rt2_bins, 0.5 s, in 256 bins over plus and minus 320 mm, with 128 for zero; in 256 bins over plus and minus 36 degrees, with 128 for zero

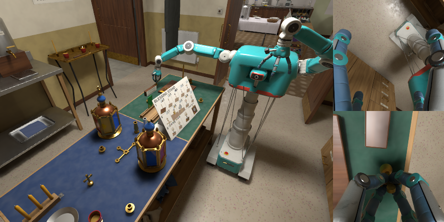R 209 -854 868, 4 -14 -99, -67 -74 8, 4, tips 0 -9 122, 9 0 122, 0 8 122, -9 0 122. L 414 67 1263, 0 0 -100, 0 -100 0, 126, tips 0 73 123, 73 0 123, 0 -73 123, -73 0 123. Base. Camera 1468 22 1645, -68 -41 -60, -51 86 -1

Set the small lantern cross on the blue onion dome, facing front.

0 143 140 164 130 129 103 255 128 128 128 128 128 128 128 128 128 128 128 128 128 128 128 128 128 128 0 128 128 128 128 128 128 128 128 128 128 128 128 128 128 128
